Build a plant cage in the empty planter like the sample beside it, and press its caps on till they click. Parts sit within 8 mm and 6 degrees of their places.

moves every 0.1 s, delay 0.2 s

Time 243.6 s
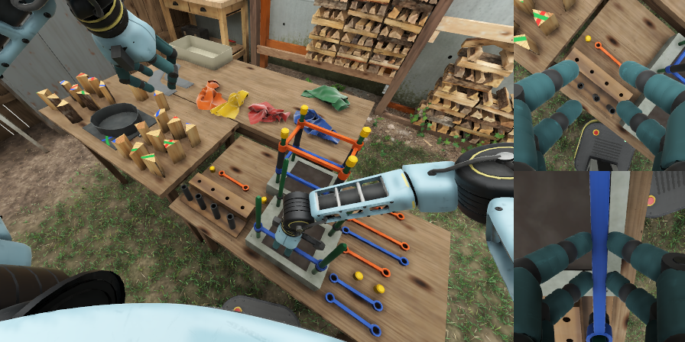C553 R523656298500600500447500415007t519489630i519512630m481512630r481488630e585558286 L449551350503587550599492509030t518523631i519477631m481477631r481523631e391543290

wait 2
Rt500504499i500493497m500495498r500506498
R501497499t500501500i500501500m500499500r500499500
R501487499t500498500i500502500m500502500r500498500e500489501
R501475499t500496500i500504500m500504500r500496500e504481500
R500459499
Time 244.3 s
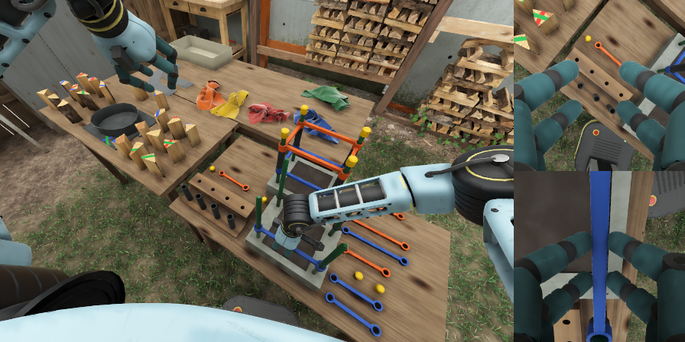C553 R523655298500600500447500415010t519488631i519514631m481513631r481487631e586557286 L449551350503587550599492509030t518523631i519477631m481477631r481523631e391543290

R500447498t500497500i500502500m500502500
R501439498t500498500m500502500r500498500
R501435498t500498500i500501500
R501433499
R502433498t500496500i500504500m500504500r500496500
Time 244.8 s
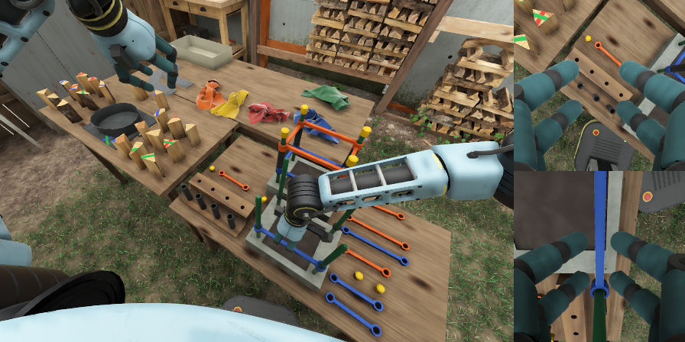C553 R523629298499600501447500415017t519483631i519517631m481517630r481483631e591543284 L449551350503587550599492509030t518523631i519477631m481477631r481523631e391543290

R505434498
R512438499e516470481
R530453499
R549471499
R562485499
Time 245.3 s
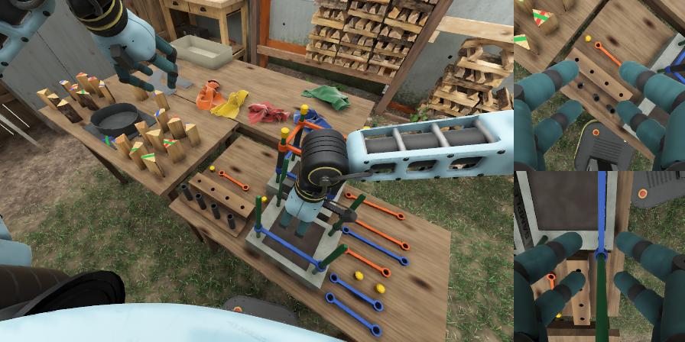C553 R527605298499600501447500415025t519479631i519520631m481520631r481480631e599530276 L449551350503587550599491509030t518523631i519477631m481477631r481523631e391543290

R568493499
R569498498
R568503497
R567508497
R567511497e525518450
